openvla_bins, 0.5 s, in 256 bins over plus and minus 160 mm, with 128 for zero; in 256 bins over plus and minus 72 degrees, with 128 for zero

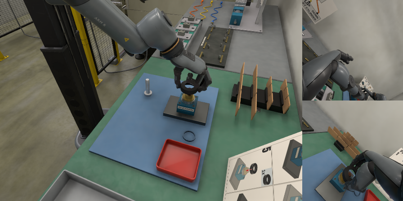R 125 -50 606, 4 72 70, 99 8 -13, 49, tips 17 12 124, 26 78 125, 6 78 124, -14 43 56. L 89 -577 927, -6 56 -83, -100 -2 6, 96, tips 17 13 122, 29 -106 124, 6 -107 125, -18 -107 121. Base. Camera 1379, -3 -72 -69

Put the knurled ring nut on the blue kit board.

141 86 151 128 137 137 90 128 128 128 128 128 128 128 128 128 128 128 128 128 128 128 128 128 128 255 128 128 128 128 128 128 128 128 128 128 128 128 128 128 128
